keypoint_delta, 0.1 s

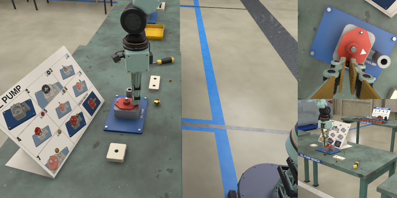R -41 599 740, -1 100 0, -16 0 99, 9. Camera 691, 1 63 78, 100 -2 0

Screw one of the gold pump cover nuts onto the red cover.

R500500500499500509502500491
